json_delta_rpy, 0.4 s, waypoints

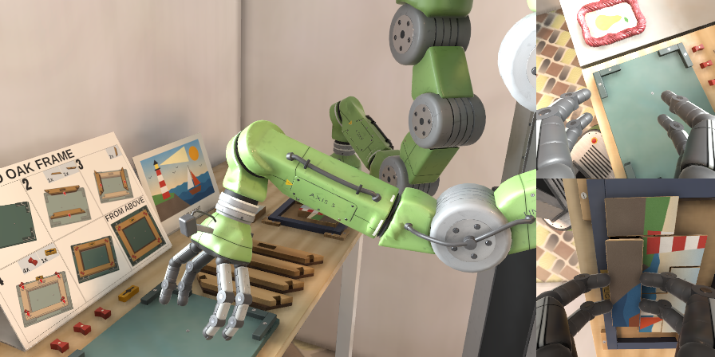R 155 -494 37, 0 1 -100, 88 -47 0, 33, tips 18 -24 131, 18 24 130, -18 24 130, -18 -24 130. L 501 132 133, 36 31 -88, 64 -77 0, 91, tips 18 54 147, 18 -53 147, -18 -54 147, -18 54 147. Base. Camera 448 763 570, -7 -94 -34, -100 7 2

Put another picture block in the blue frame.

{"right": {"position": {"x": 1.0, "y": 1.9, "z": -11.7}, "rotation": {"roll": -0.1, "pitch": 0.1, "yaw": -0.1}, "grip": 0.14, "thumb": {"thumb_x": 0.0, "thumb_y": 18.9, "thumb_z": -11.9}, "index": {"index_x": 0.0, "index_y": -29.1, "index_z": -16.3}, "middle": {"middle_x": 0.0, "middle_y": -29.1, "middle_z": -17.1}, "ring": {"ring_x": 0.0, "ring_y": 29.4, "ring_z": -18.4}}, "left": {"position": {"x": -0.1, "y": 0.1, "z": 0.0}, "rotation": {"roll": 0.1, "pitch": 0.0, "yaw": 0.0}, "thumb": {"thumb_x": 0.0, "thumb_y": -0.8, "thumb_z": -0.1}, "index": {"index_x": 0.0, "index_y": 0.2, "index_z": -0.1}, "middle": {"middle_x": 0.0, "middle_y": 0.3, "middle_z": 0.0}, "ring": {"ring_x": 0.0, "ring_y": 0.5, "ring_z": 0.2}}}
